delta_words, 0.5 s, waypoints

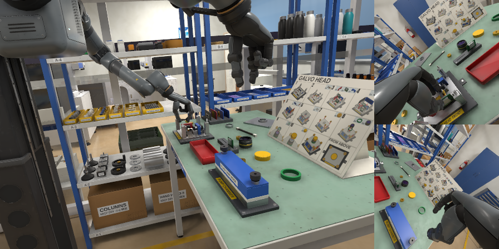R 133 56 531, -1 100 -1, 80 1 60, 23, tips 17 19 124, 26 73 125, 6 44 75, -13 40 67. L -40 277 1065, 0 100 -2, -98 0 -21, 21, tips 17 -28 123, 25 -66 125, 6 -66 124, -13 -40 64. Base. Camera 377, -2 28 96, 100 8 0

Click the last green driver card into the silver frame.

R right 1 open 1t500500500i500500500m500500499r500500500 L right 2 up 16 near 2 tipaway 0 open 6t500503500i500498500m500497500r500500503 B500500500
